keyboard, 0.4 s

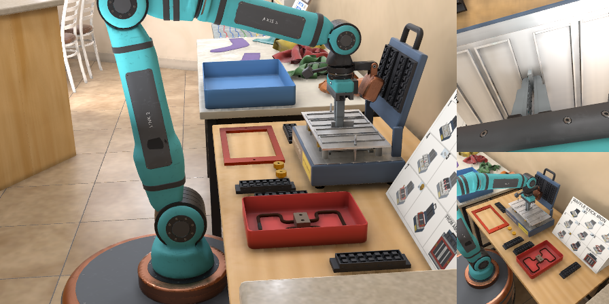R 277 511 1570, 0 100 0, -6 0 100, 6. Camera 639, -1 35 94, 100 3 0

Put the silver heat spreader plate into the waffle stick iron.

> a1 f3 x5
